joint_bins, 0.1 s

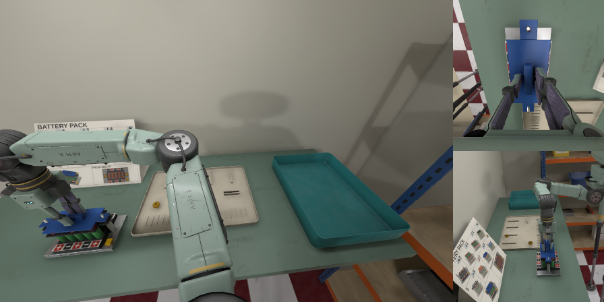R joints -6 105 -85 88 -76 96 6, 569 428 126, 0 0 -100, 100 -2 0, 26. Torso joints 616. Base. Camera 243 -11 561, 81 -10 -58, -12 -99 0

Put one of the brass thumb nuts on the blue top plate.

128 131 130 126 130 131 127 54 128 128 128 128
